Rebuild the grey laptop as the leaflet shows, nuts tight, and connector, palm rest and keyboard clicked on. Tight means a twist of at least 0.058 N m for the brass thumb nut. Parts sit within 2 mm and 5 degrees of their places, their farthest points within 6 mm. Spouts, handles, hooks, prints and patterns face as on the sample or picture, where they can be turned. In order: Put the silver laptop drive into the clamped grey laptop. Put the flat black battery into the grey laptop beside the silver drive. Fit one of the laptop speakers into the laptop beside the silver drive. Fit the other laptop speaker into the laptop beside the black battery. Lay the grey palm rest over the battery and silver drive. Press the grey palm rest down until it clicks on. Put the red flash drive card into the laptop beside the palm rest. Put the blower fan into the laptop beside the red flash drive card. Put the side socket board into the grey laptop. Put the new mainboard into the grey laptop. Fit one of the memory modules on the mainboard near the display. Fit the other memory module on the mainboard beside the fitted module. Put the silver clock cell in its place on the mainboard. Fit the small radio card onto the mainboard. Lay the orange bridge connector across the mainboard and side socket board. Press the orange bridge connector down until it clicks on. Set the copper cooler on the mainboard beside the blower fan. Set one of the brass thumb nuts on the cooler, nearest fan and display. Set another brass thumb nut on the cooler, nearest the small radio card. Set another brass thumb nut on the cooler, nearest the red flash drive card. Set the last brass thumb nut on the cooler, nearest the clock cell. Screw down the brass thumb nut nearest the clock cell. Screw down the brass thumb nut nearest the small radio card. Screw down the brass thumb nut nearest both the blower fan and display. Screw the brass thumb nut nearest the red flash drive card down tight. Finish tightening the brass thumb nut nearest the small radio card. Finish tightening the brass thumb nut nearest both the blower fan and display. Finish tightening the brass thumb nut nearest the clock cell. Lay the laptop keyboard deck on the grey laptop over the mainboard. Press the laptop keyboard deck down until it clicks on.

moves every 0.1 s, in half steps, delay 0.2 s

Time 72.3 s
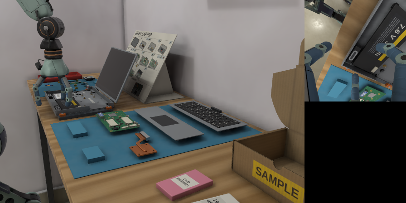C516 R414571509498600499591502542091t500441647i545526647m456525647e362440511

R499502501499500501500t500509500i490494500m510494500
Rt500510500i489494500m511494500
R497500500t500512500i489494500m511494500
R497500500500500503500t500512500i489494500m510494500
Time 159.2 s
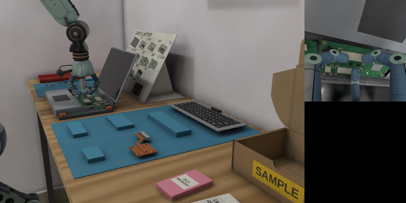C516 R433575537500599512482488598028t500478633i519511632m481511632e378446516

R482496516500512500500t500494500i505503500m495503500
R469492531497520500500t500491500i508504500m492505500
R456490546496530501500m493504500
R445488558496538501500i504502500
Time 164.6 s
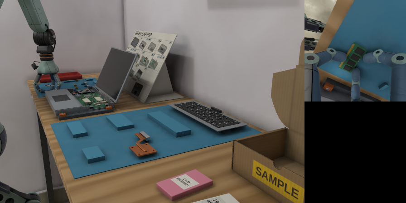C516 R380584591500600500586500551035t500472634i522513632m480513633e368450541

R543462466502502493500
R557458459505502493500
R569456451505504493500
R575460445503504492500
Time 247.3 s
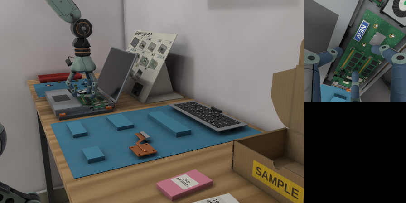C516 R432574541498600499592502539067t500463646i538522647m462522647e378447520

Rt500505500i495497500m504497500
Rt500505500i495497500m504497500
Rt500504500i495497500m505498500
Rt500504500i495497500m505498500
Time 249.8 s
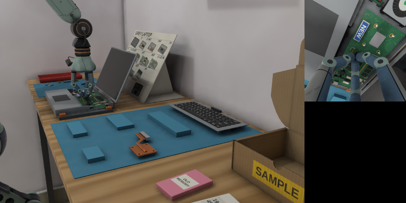C516 R432574541498600499592502539004t500490647i509505646m491505647e378446520

R500502500
R500502500
R500504500
hold
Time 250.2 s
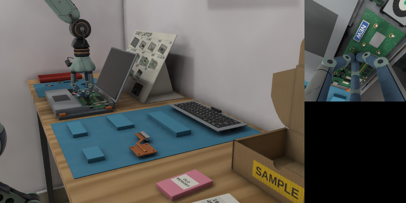C516 R432574541500600500592500539004t500490647i509505646m491505647e378446520

R501502499
R502502496
R502504496
R502504496
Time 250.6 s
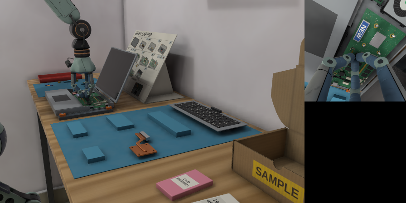C516 R432575541500600500592500539004t500490647i509505646m491505647e378447520

R500504497500498500500
R497502497500496500500i500501501
R497502497500496500500
R499504499500494500500
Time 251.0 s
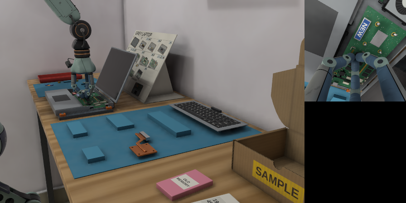C516 R432575541500600500592500540003t500490647i509504646m492505646e378447520

R499504499500494500500m499500500
R496502498500494500500
R496502498500494500500
R497502500500494500500i502500501
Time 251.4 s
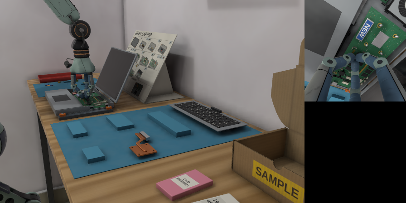C516 R432575540501600500590499543003t500490647i508505646m492505646e378446519

R499502499499494501500
R497502497499494501500
R496502498500494500500i503500501
R497504500500494500500
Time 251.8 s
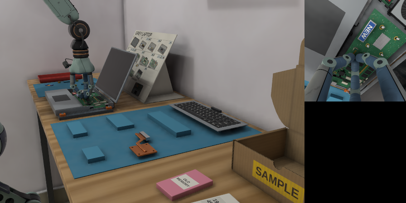C516 R431575540500600500588500547003t500490647i507505646m491505646e378446519

R499502499
Ri503500502
Ri503500502
hold
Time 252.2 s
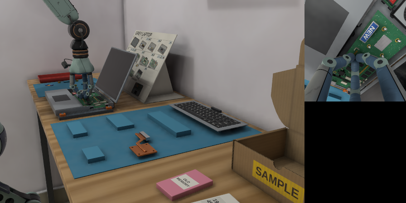C516 R431575540500600500587500550003t500490647i508505646m491505646e377446519

Ri504499502
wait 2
R499500501
R499496501t500497499i507501501m498502500
R501488499t500493500i511504501m494504501
R507478496t500493500i507505500
R514474495i502503499m496502500
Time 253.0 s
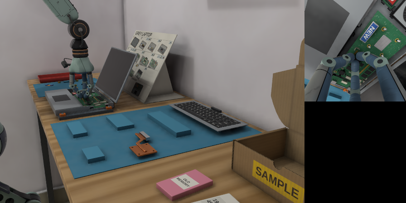C516 R431574540500600500587500550011t500487647i514506648m489506646e376446519

R519476494i498501499
R520476492
R520476492
R516482494
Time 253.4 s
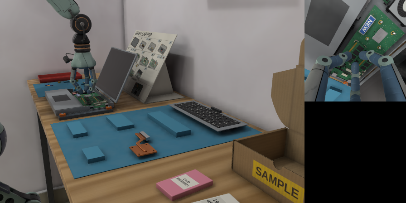C516 R435568538500600500587500550018t500483647i515509647m486508646e375445517

R512486495
hold
R501498499
R500500500
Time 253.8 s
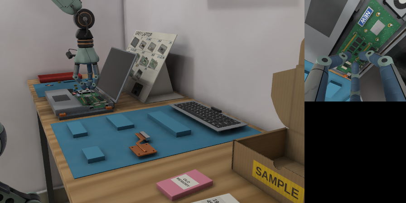C516 R437565537500600500587500550018t500483647i515509647m486508646e374445517

hold
Rt500497500i503502500m497502500
R500502500t500485500i513508500m487508500
R500504500497498500500t500485500i513508500m486508500
R501506499494498500500
R503508500493496498500
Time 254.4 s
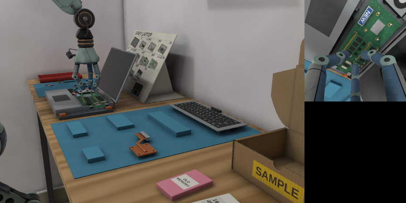C516 R437565537500600499586500550040t500471647i524514647m476514646e375445517

R504512499493496498500
R504512499492496500500
R504512499492496500500
R501512499490496498500
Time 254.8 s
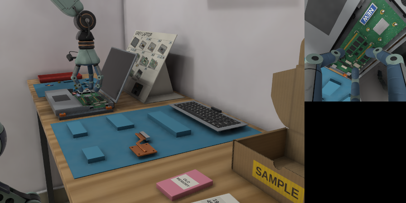C516 R438568537501600493585503553050t500467647i528517647m471517646e377446519

R501512499490496498500
R503512497492496500500
R504514499492496500500
R503516500493496498500
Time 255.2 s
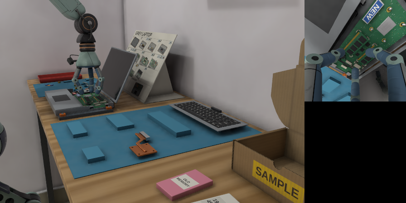C516 R439570536502599487583506555050t500467647i528517647m471517646e379447520

R500516500
R499516499
R500514500
R500510500
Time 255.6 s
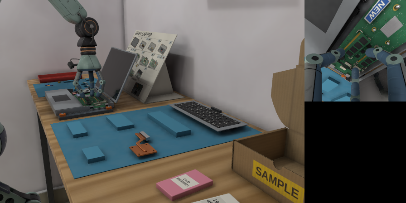C516 R439574536503599483582507556050t500467647i528517647m471517647e382449522

hold
R500502500
hold
hold
hold
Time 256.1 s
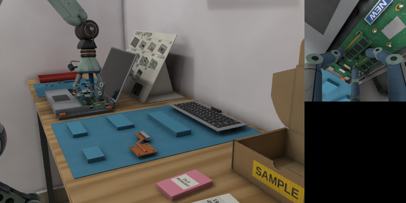C516 R439575536503599484582507556050t500467647i528517647m471517647e383449522

hold
R500500497499500501500
R499500496
R496500496
hold
R497500497
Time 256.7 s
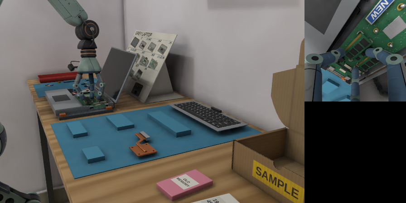C516 R438575535502599483582508556050t500467647i528517647m471517647e382449522

R497500497
R497500497
hold
R499500499
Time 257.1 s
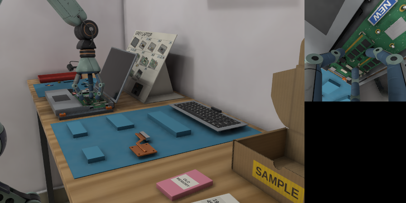C516 R438575535502599483582508556050t500467647i528517647m471517647e382449522

hold
hold
R501496501
R501492501
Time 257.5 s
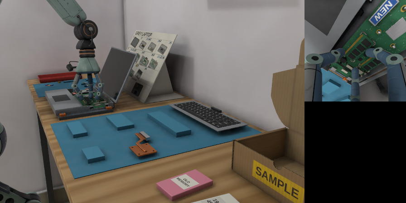C516 R438575534502599483582508556050t500467647i528517647m471517646e382449522

R499490501
R497490503
R499492501
hold
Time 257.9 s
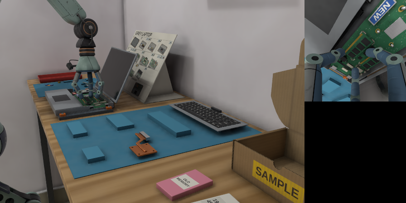C516 R438573535502599483582508556050t500467647i528517647m471517646e381448522

hold
hold
R497500503500494500500
R494500505501488501500
R490500507504478502500
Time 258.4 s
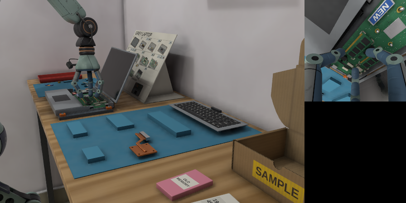C516 R437573535502599483582508557050t500467647i528517647m471517647e380448521

R486502508504470502500
R485500511504468502500
R485500511504470502500
R488504508504476502500
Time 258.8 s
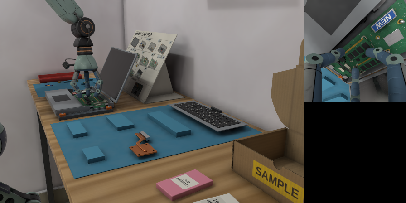C516 R435573537504599486570507571050t500467647i528517647m471517647e378447521

R494506505503484500500
R497506503501492501500
R499504501
hold
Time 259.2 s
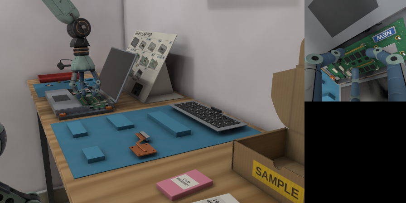C516 R433574538506599489558506581050t500467647i528517647m471517646e377446521

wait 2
R500502500
R501504499
R501504499
R501504499
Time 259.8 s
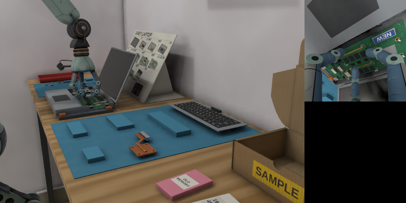C516 R433574538505599489558506581050t500467647i528517647m471517647e378447521

hold
R501504499500498500500
R501504499
R500504497i500499500
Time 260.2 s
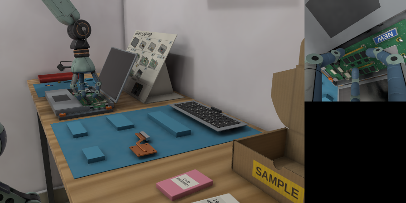C516 R433575538505599489558506581050t500467647i529517647m471517646e378447521

hold
R500500500
hold
hold
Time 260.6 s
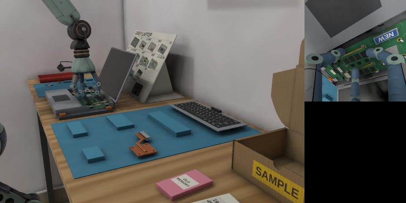C516 R433575538505599489557506582050t500467647i529517647m471517646e378447521

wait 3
R500500500
R500496500
R500490500i500498500
R499486501i500499500
R499486501i500501500
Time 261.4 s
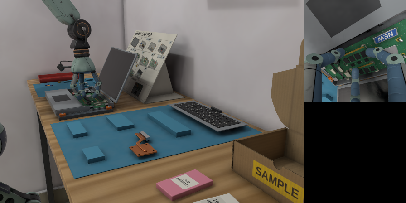C516 R433574538505599489557506582050t500467647i529516647m471517646e377446521

R500488500i500501500
hold
hold
hold
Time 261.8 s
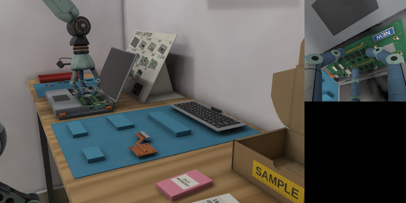C516 R433572538505599489557506582050t500467647i529516647m471517647e376446520

R500498500503500500500
R500496500504500502500
R499494499507500505500
R500494500511500506500
R501496499514500506500
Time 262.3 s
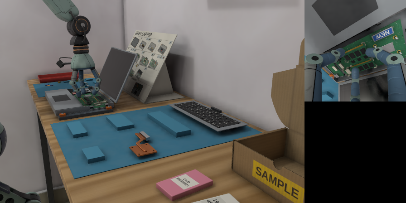C516 R433571538504600491557505582050t500467647i529516647m471517646e375445519

R501498499513500505500
hold
hold
hold
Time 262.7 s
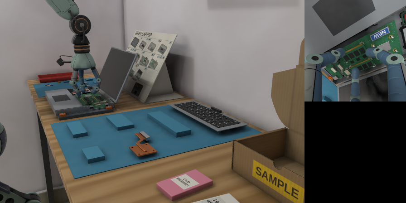C516 R433570538501600500557500582050t500467647i529516647m471517646e375445518

Rt500497501i502501501m498501501
Rt500485503i512507503m488507503
Rt500470504i527516504m473515504
Rt500458500i536521500m464520500
Rt500469497i530518496m470517496
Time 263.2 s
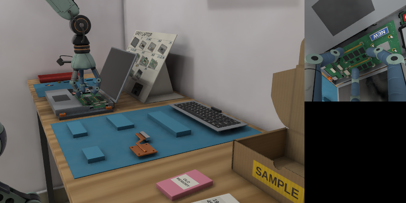C516 R433570538501600500557500582067t500458649i536520649m464521649e375445518

Rt500481495
hold
Rm497502499
Rt500499500
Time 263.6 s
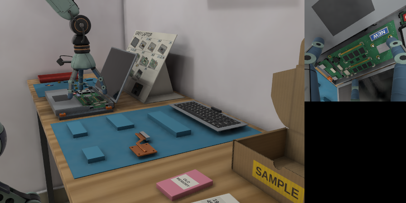C516 R433570538501600500557500582142t500420647i569540647m431540647e375445518

hold
hold
R497496508500502500500
R492490518t500506500i495497500m506497500
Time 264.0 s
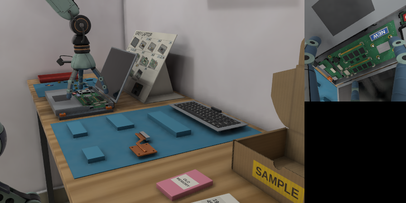C516 R433570538501600500557500582142t500418647i571541646m429541646e375445518

R487484533500504500500t500512500i489493500m511494500
R481478547500506500500t500511500i490494500m510494500
R476472560500508500500t500509500i490494500m510494500
R476468568501510501500t500506500i490494500m510494500
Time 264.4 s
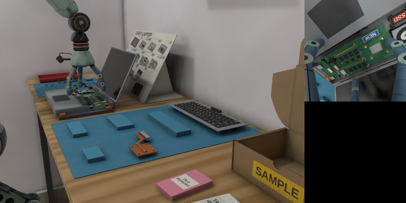C516 R430567545501600500560500580125t500429647i561535647m439535647e373444518

R473470574501510501500t500505500i490494500m510494500
R473476574500510500500t500505500i490494500m510494500
R471482575500510500500t500507500i490494500m510494500
R471488575501508501500t500508500i490494500m510494500
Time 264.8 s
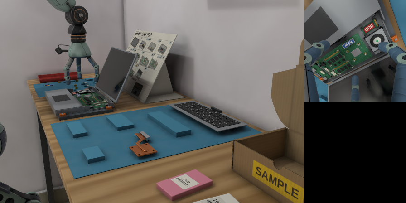C516 R425561561501600499566500576103t500436647i549528647m450529647e369443520

R471494578501508501500t500509500i496498500m504498500
R471498581503510500500t500509500i496498500m504498500
R471502578501510499500t500509500
R471504578500510500500t500504500i499500500m501500500
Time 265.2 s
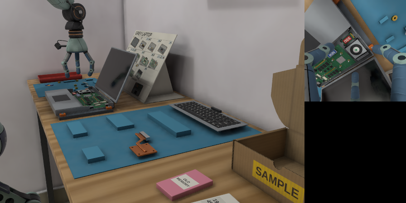C516 R418559578500600500571500571083t500447647i541524647m458524647e370445526

R476510574501508501500t500501499i493496499m507496499
R483518573501508501500t500504500i499499500m501499500
R496528569503510500500t500506499i495497499m505497499
R508536565503510500500t500503500i502501500m498501500
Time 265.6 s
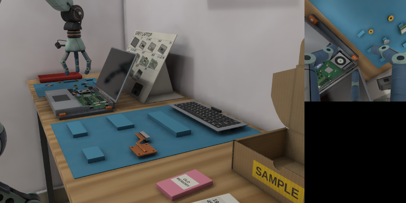C516 R413561595500600499575500566073t500452647i537521646m463522646e373449535

R521540562500508500500
R531540558500508500500
R532538550501508499500
R527532538501506499500
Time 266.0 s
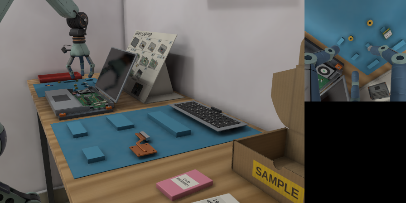C516 R417570609500600499580501560073t500455647i538522646m462522646e379458547

R517522525503504500500
R511514515
R503506506
hold
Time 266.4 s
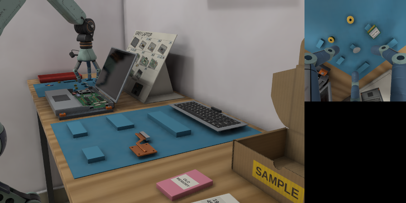C516 R421575615500600500582500557073t500455647i538522646m461522646e383464553

R500500500
hold
R501500499
R502500496496492498500
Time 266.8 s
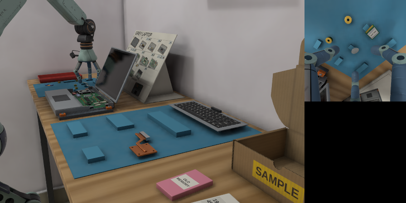C516 R421575615500600500582500557073t500455647i538522646m461522646e383464553

R502500490493484498500
R505502485490476498500
R509504481486468497500
R509506481486466497500
